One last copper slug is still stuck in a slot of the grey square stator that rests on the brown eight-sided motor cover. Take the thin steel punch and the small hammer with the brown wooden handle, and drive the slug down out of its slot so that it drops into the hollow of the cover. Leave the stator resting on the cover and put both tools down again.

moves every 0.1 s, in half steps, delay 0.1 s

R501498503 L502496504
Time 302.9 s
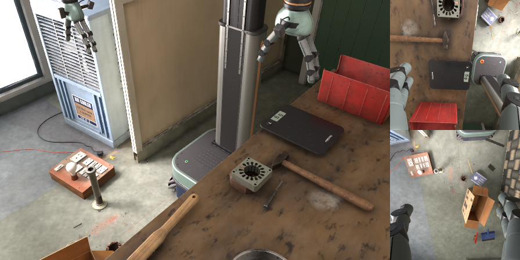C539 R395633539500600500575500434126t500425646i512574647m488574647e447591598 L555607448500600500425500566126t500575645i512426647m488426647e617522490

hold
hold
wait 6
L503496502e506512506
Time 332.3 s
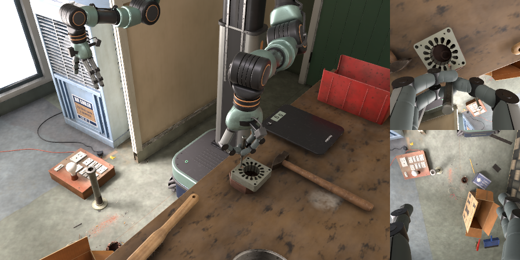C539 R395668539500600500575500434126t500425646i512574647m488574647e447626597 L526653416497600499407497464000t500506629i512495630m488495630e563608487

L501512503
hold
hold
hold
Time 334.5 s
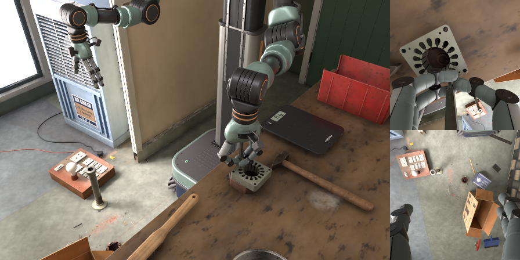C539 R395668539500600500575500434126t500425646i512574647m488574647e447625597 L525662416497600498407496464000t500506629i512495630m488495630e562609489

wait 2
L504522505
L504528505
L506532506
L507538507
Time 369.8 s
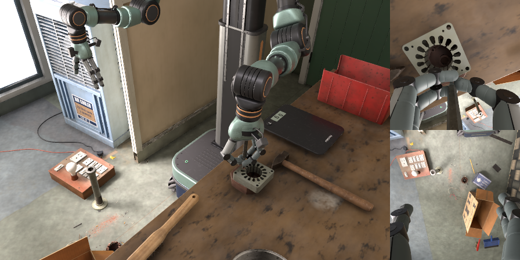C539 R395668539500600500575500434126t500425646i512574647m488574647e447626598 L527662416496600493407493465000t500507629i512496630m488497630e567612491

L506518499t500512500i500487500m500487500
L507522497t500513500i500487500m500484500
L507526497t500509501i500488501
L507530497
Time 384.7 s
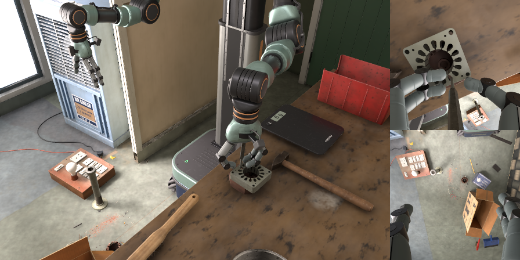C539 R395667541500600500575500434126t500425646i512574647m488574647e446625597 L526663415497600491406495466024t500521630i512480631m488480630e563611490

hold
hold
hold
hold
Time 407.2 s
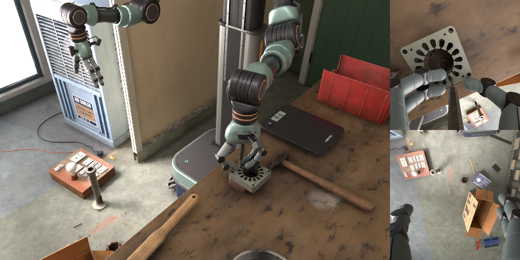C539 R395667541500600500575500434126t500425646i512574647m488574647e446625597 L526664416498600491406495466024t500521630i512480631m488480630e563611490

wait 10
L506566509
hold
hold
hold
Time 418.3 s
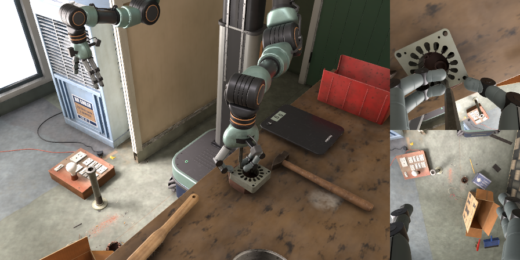C539 R395668539500600500575500434126t500425646i512574647m488574647e447626597 L525665414498600494406496466024t500521630i512480631m488480630e560610489

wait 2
L502502504
L501500503
L502496501
L502492501
L501488503
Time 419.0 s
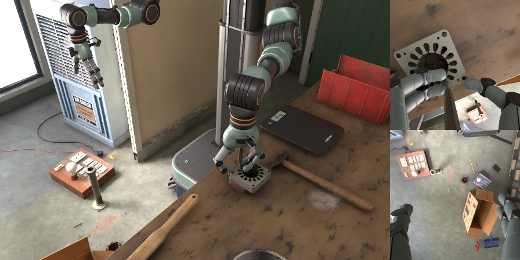C539 R395668539500600500575500434126t500425646i512574647m488574647e447626598 L525664414498600494406496466024t500521630i512480631m488480630e561610489

L501486506
L502484508
L502482508
L501480506
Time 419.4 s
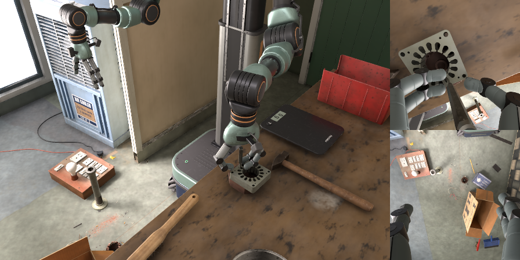C539 R395668539500600500575500434126t500425646i512574647m488574647e447626598 L525662414498600494406496465024t500521630i512480631m488480630e562610489

L501480503
hold
L501494503
hold
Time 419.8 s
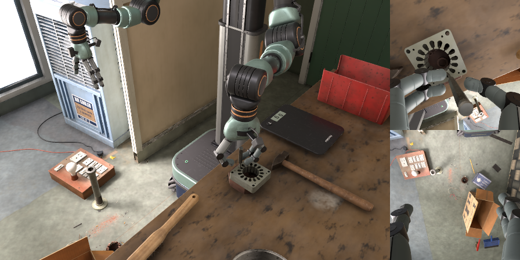C539 R395668539500600500575500434126t500425646i512574647m488574647e447626598 L525659415498600494406496466024t500521630i512480631m488480630e562610489

hold
L501480503
L501460503
L501434503
L500422504
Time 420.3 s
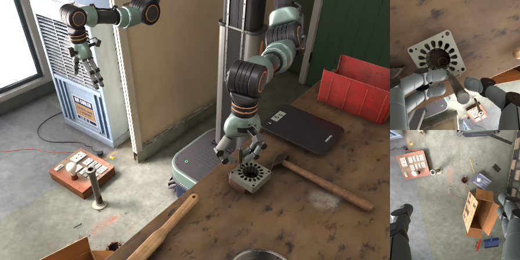C539 R395668539500600500575500434126t500425646i512574647m488574647e447626598 L525654414498600494406496466024t500521630i512480631m488480630e563608488

L500416504
L503422499499500502500
L516446486493498507500
L529468473488496516500
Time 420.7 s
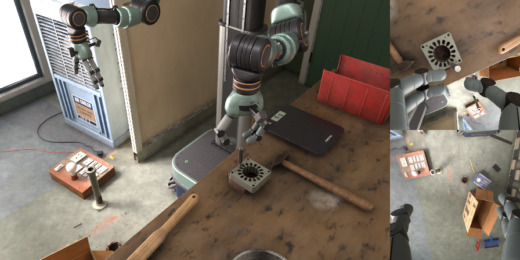C539 R395668539500600500575500434126t500425646i512574647m488574647e447626598 L525640414497600493406495466024t500521630i512480631m488480630e564605485

L544478462480496523500
L547474456477496528500
L543466459477496533500
L532462468480496535500
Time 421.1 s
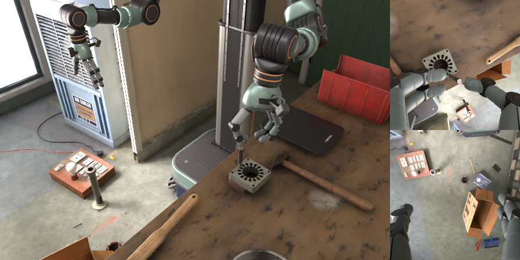C539 R395668539500600500575500434126t500425646i512574647m488574647e447626598 L533633405481596479410474465024t500521630i512480631m488480630e583600485

L518462479485496535500
L510466488488496537500
L501472498492494538500
L495480504497492538500
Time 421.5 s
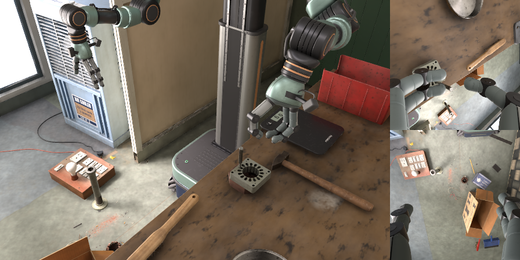C539 R395668539500600500575500434126t500425646i512574647m488574647e447626598 L536626400459586468421449466024t500521630i512480631m488480630e600593488

L490486508503490540500
L489492510506488539500
L489498510508486536500
L489502510511484535500
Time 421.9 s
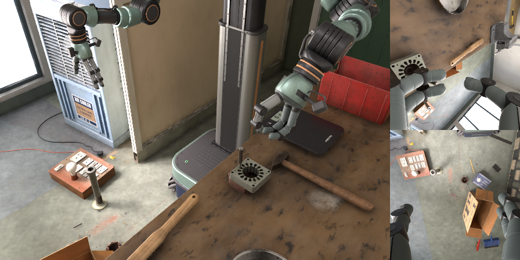C539 R395668539500600500575500434126t500425646i512574647m488574647e447626598 L534624401440572466440431459024t500521630i512480631m488480630e609587491

L492504509512482534500
L495506508512480534500
L496506507513480532500
L498506506513480532500
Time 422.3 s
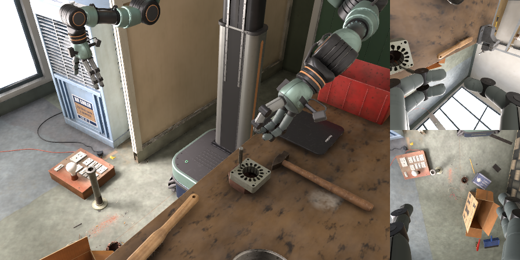C539 R395668539500600500575500434126t500425646i512574647m488574647e447626597 L532625402429560463464423447024t500521630i512480631m488480630e613585494

L501508503514478530500
L503508502515478529500
L503508502515476529500
L506506502513476528500
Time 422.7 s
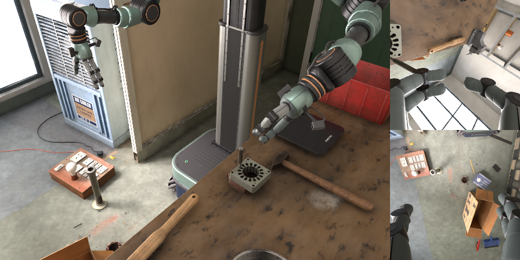C539 R395668539500600500575500434126t500425646i512574647m488574647e447626597 L532627402424549458486424437024t500521630i512480631m488480630e615585496

L507506500514476526500
L510506499514474526500
L510508499514472526500
L513508499513472525500
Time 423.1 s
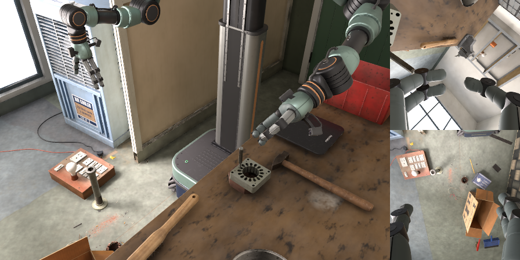C539 R395668539500600500575500434126t500425646i512574647m488574647e447626598 L533629401424539449512431429024t500521630i512480631m488480630e617586498

L514508500514470523500
L515508503510470521500
L512504503508474517500
L509502504506478513500
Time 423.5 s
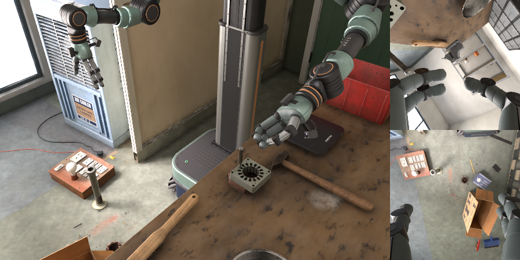C539 R395668539500600500575500434126t500425646i512574647m488574647e447626597 L536631400431532435541443429024t500521630i512480631m488480630e619587501

L508500505505484510500
Re498498499 Le502502504
L504496505
hold
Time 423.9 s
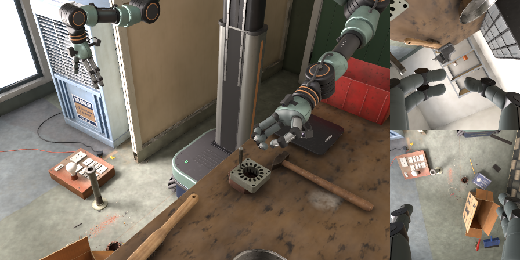C539 R395668539500600500575500434126t500425646i512574647m488574647e447624598 L537632399435530430550447431024t500521630i512480631m488480630e619588502

L501492503
L504500505502496501500
L506498506503492502500
L505494508501490506500
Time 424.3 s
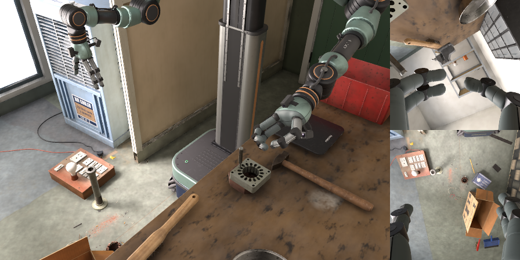C539 R395668539500600500575500434126t500425646i512574647m488574647e447625598 L538632399436530429552448432024t500521630i512480631m488480630e619587502

Re498500499 L503492507500490507500e503498502
L505494508502488508500e507496500
L506498509502488508500
L506492506502488508500
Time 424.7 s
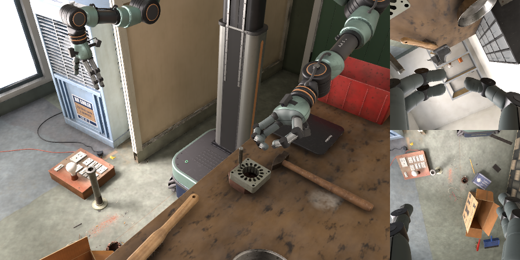C539 R395668539500600500575500434126t500425646i512574647m488574647e447626598 L538632400440529425558451435024t500521630i512480631m488480630e620588502

L508496505503486509500
L507494507507480514500
L511494509513474518500
L511496509516472520500
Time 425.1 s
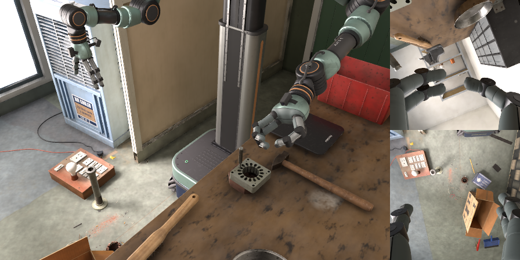C539 R395668539500600500575500434126t500425646i512574647m488574647e447626597 L539631400446527420568458440024t500521630i512480631m488480630e620587503

L513500509518472521500
L513502509519472522500
L515504510520472520500
L517508511521472518500
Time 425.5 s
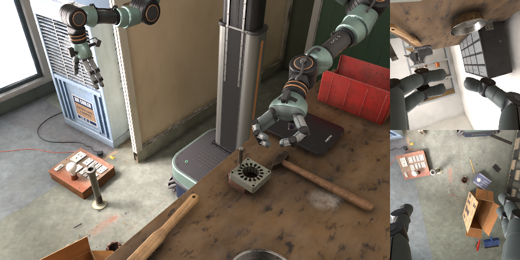C539 R395668539500600500575500434126t500425646i512574647m488574647e447626597 L542632401459531414584476451024t500521630i512480631m488480630e621587503

L519510512522472517500
L520512513522472517500
L517510511519476515500
L512506508512484508500
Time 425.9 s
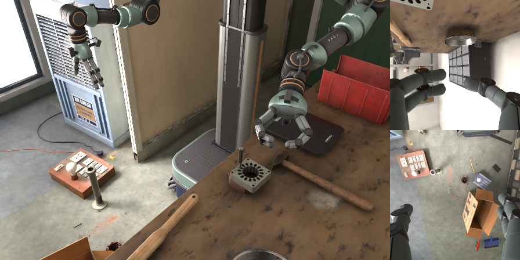C539 R395668539500600500575500434126t500425646i512574647m488574647e447626597 L546635403473541413595496469024t500521630i512480631m488480630e620588503

hold
hold
L509504508510490506500t500502499i500498500m500499500
L519514512519478512500t500504499i500496500m500496500
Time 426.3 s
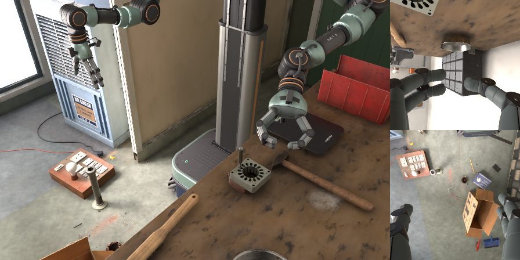C539 R395668539500600500575500434126t500425646i512574647m488574647e447626597 L547636403477544413596499474024t500521630i512480631m488480630e620588503

L524520515525472513500t500504500
L524520515526472512500
L524520515526472512500
L525520516524472511500
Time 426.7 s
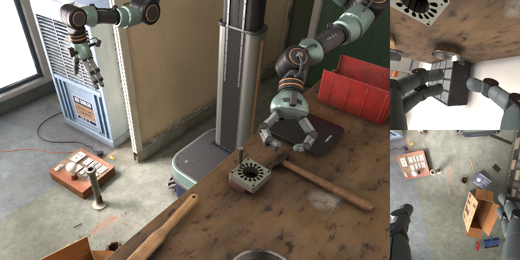C539 R395668539500600500575500434126t500425646i512574647m488574647e447626597 L552641405488557419599511493031t500525630i512477631m488476630e619589502

L527522517527472510500
L526520519527472510500
L525520521527472510500
L524520522526472507500
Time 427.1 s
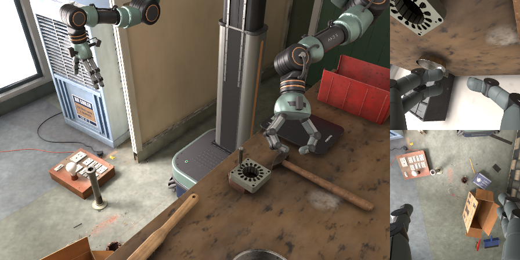C539 R395668539500600500575500434126t500425646i512574647m488574647e447626597 L558646409498571429597518516032t500525630i512476631m488476630e618590501

L524520522528472508500
L521518523528472508500
L520516525528474508500
L516514527528474508500
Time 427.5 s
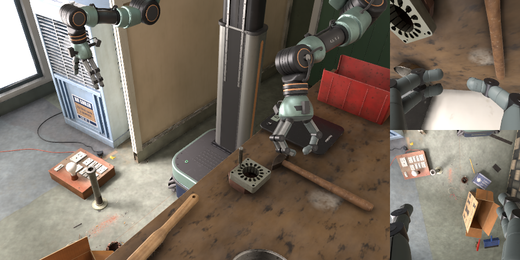C539 R395668539500600500575500434126t500425646i512574647m488574647e447626597 L562651412506582443592519536032t500525630i512476631m488476630e616591500

L515512529528474508500
L509512530530476509500
L508508531531476511500
L506506532531476511500
